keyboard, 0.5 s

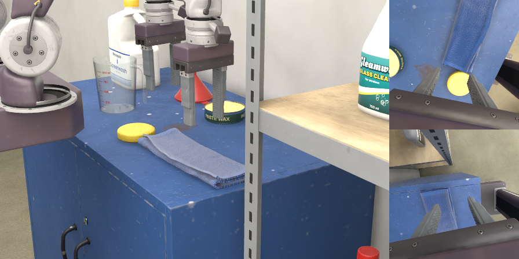R 12 387 1197, 0 100 0, -79 0 -61, 60. L -81 397 1484, 2 100 -3, -79 0 -61, 60. Camera 1425, -1 33 94, 100 2 0

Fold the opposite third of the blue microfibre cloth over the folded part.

esc
